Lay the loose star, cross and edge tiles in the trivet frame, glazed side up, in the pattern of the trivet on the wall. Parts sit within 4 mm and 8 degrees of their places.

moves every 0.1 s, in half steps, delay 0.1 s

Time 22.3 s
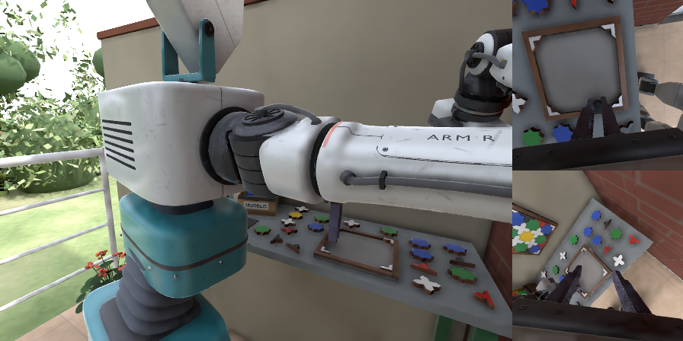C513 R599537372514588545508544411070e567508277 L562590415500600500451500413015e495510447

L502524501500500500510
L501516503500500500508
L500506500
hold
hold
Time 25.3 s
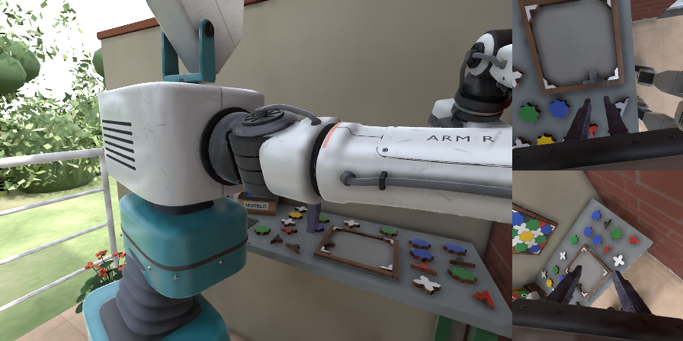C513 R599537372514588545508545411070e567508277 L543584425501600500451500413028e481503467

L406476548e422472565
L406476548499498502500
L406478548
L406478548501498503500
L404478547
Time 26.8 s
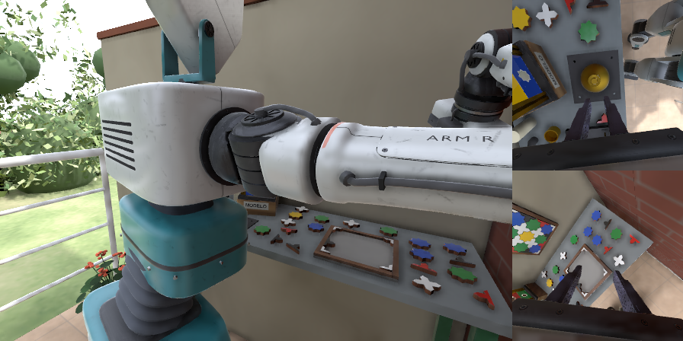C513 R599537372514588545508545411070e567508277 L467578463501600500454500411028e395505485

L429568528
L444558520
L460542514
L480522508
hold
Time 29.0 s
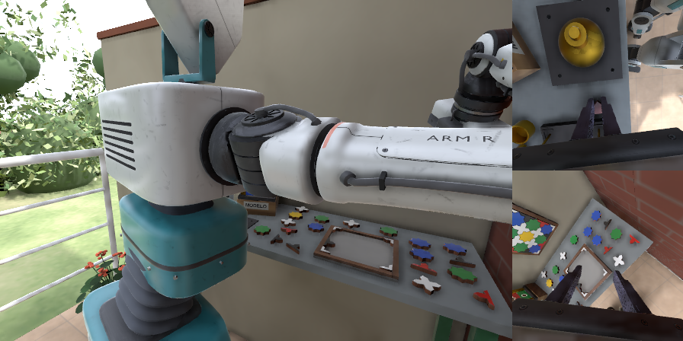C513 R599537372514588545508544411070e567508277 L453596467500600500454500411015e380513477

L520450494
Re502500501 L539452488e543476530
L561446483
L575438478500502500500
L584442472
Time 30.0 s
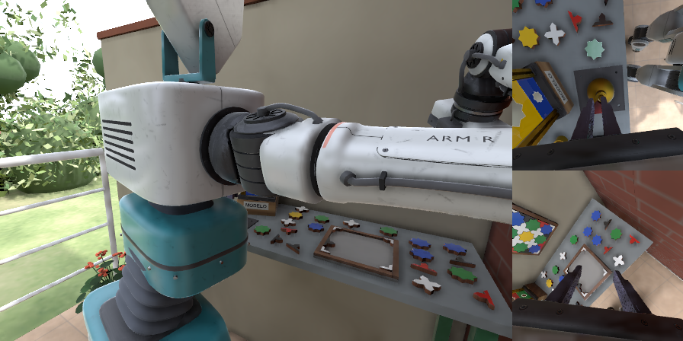C513 R599537372514588545507544411070e567508277 L489572456499600500453500412015e426496490

L603512465
L602514467
L600516468e602502471
L600518468501502498500e596504466
L600520466e591514462
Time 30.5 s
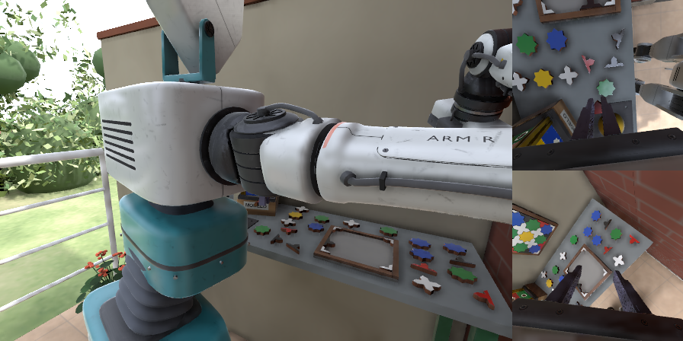C513 R599537372514588545508544411070e567508277 L516576447499600500452499412015e456497483

L602522467e588518455
L601522469e585516447
L599522470
L599524470502502496500
L601526470
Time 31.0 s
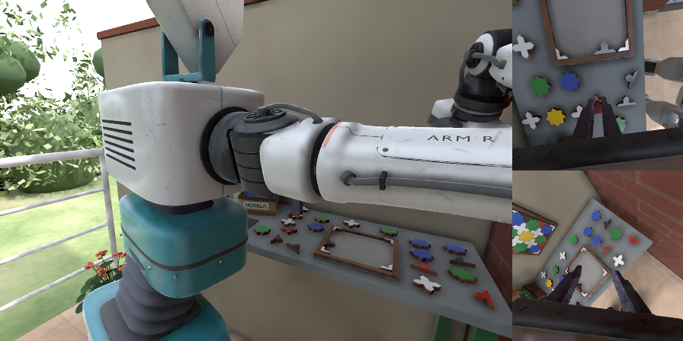C513 R599537372514588545507544411070e567508277 L544581437498600500452499412015e480503468

L601528470
L598528471
L579526478
L555522486501502498500
L529512496
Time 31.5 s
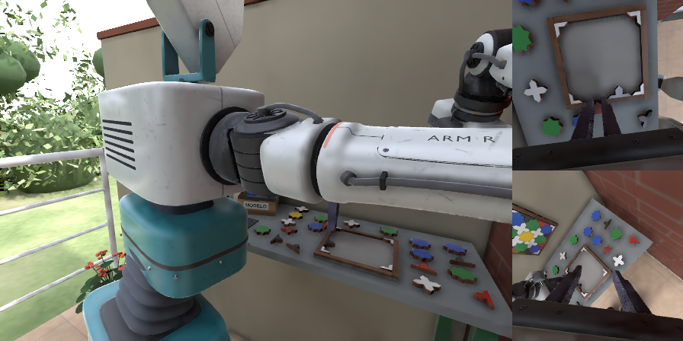C513 R599537372514588545507544411070e567508277 L568588428499600500451499413015e497512444

hold
hold
hold
hold
hold
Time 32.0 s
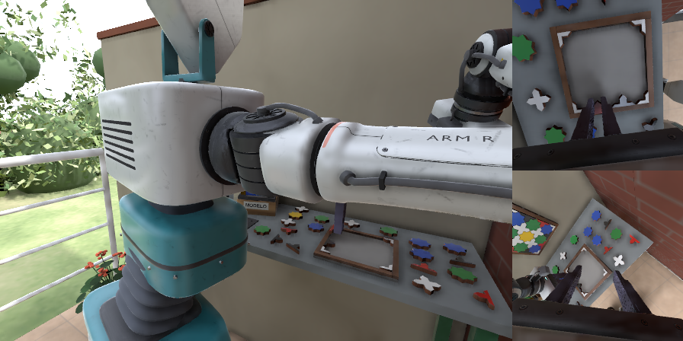C513 R599537372514588545508544411070e567508277 L570589428499600500450500413015e497513443

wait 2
Le499510506
L500504500e496518503
L500510500500498500500e497522501
L499518502500496500500e500520500
L502524501e496520498
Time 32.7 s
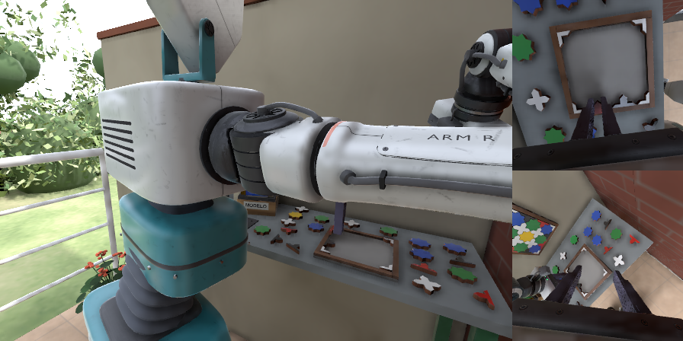C513 R599537372514588545508544411070e567508277 L570591428500600500451499413015e497517443

L502526501500500500510e497520496
L501514498500500500508
hold
hold
hold
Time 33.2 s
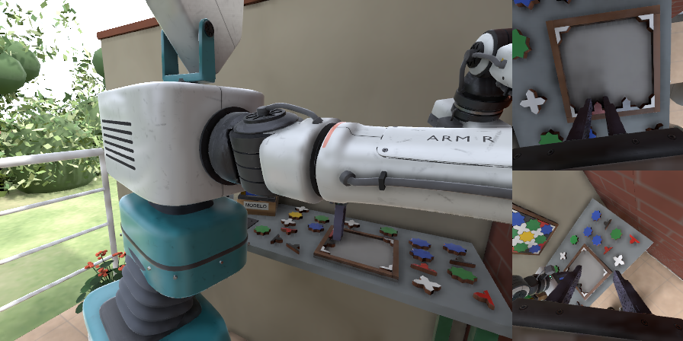C513 R599537372514588545508544411070e567508277 L570595428500600500452500412023e497519442

hold
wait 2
R512518499496506503460 L500482500
R526538497492512507460 L496466503500500500540
R538554494489516508460 L476468508500500500540
R544562492485520508462 L450476516500500500540
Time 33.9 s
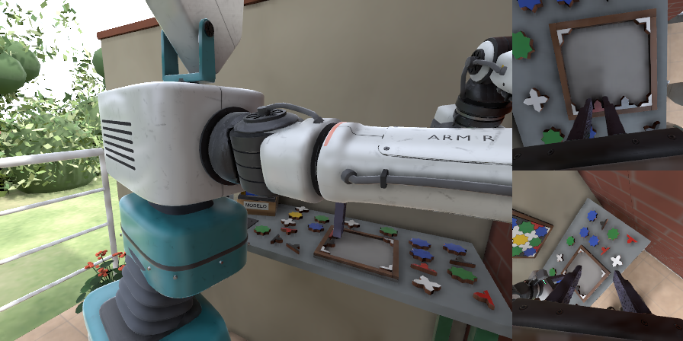C513 R602543371513590541501541409055e569508279 L569590429500600500452500412023e495517447

R545568490484522510500 L429472524500500500540
R544568492484520510500e518496528 L412468527500500500523
R542568491485520508500e519496529 L404468529
R542566491485522508500e521498535 L403468531
R539568492485522508500 L404466529
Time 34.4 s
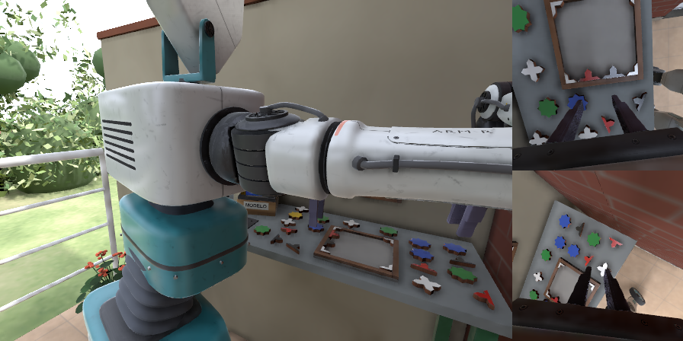C513 R614561369511596525479527406028e575508287 L548582436501600501452501412070e478512471

R537568491485522508500 L404466529
R535566492484520510500 L401468530e421480553
R532566493484520510500 L402468529e420480546
R528566493485522508500 L404466529e419480539
R524566492485520508500 L404466529
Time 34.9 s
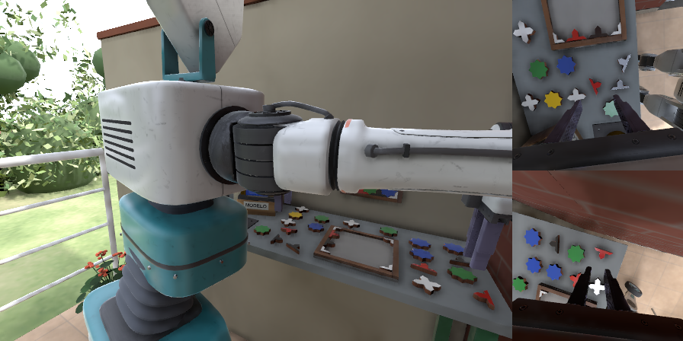C513 R624580367504600508459509409028e581510300 L522573444501600501452501412070e456507485

R518552495488516506500 L404466529
R511536496492512503500 L404468529
R504518497 L403466531
R500504500500502500500 L404466529
R500500500500500500500 L404466529
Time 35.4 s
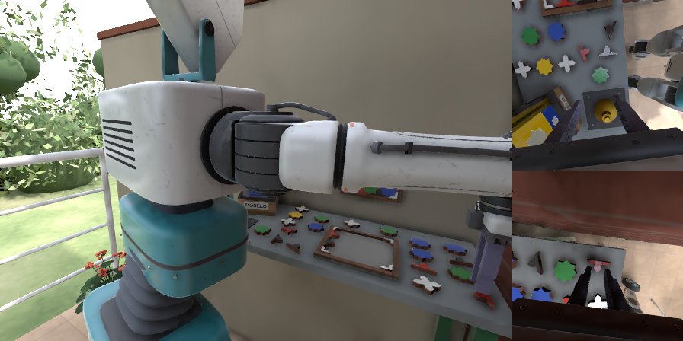C513 R627590366500600500449500414028e583512306 L496564452501600500452501412070e429505491

L404466529
L404468529
L407468529
L424474524
L445480518
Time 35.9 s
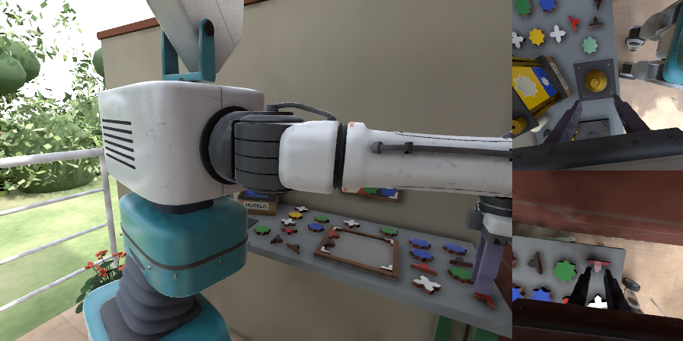C513 R627590366500600500449500414028e583512306 L473556459501600500452501412070e405505489

L471490510
hold
hold
hold
R500524500500502500500
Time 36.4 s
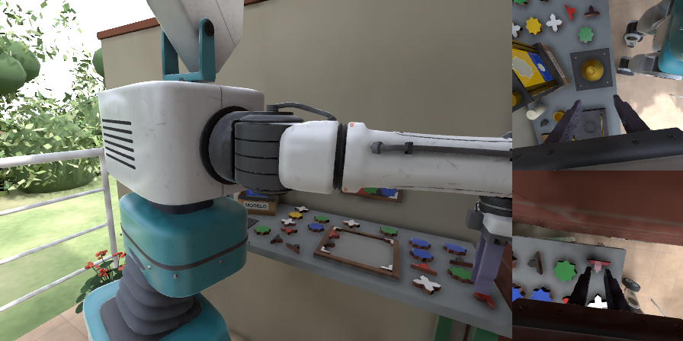C513 R627590366500600500449500414028e583512306 L465553461500600500452500412070e397505486

R500544500
R500542500
R500526500
hold
hold
